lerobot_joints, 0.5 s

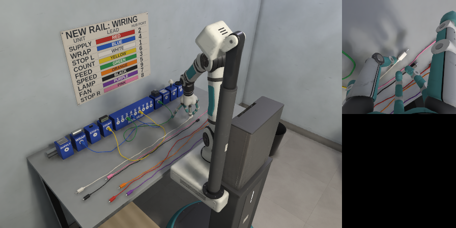R joints 29 10 124 -11 42 164, 430 -244 53, 1 -16 -99, -100 9 -3, 29, tips 0 -22 146, 111 -36 131, 14 18 147, -14 19 147, -112 -36 129. Torso joints 543. Base. Camera -408 812 969, 57 -60 -57, -72 -69 1
{"j1.pos": 29.2, "j2.pos": 9.9, "j3.pos": 123.6, "j4.pos": -11.4, "j5.pos": 41.8, "j6.pos": 164.1, "grip.pos": 19, "thumb_x.pos": 0.0, "thumb_y.pos": -22.1, "thumb_z.pos": 146.4, "index_x.pos": 111.3, "index_y.pos": -36.2, "index_z.pos": 130.6, "middle_x.pos": 13.6, "middle_y.pos": 18.2, "middle_z.pos": 146.7, "ring_x.pos": -13.7, "ring_y.pos": 18.5, "ring_z.pos": 146.8, "little_x.pos": -112.5, "little_y.pos": -36.4, "little_z.pos": 129.0, "t1.pos": 543.3, "forward.pos": 0.0, "left.pos": 0.0, "turn_left.pos": 0.0}

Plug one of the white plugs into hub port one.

{"j1.pos": 30.9, "j2.pos": 14.4, "j3.pos": 124.3, "j4.pos": -11.9, "j5.pos": 36.5, "j6.pos": 160.7, "grip.pos": 14, "thumb_x.pos": 0.0, "thumb_y.pos": -21.0, "thumb_z.pos": 147.2, "index_x.pos": 112.3, "index_y.pos": -36.6, "index_z.pos": 129.6, "middle_x.pos": 12.5, "middle_y.pos": 16.2, "middle_z.pos": 146.5, "ring_x.pos": -11.5, "ring_y.pos": 16.2, "ring_z.pos": 146.6, "little_x.pos": -112.7, "little_y.pos": -36.5, "little_z.pos": 128.3, "t1.pos": 543.3, "forward.pos": 0.0, "left.pos": 0.0, "turn_left.pos": 0.0}
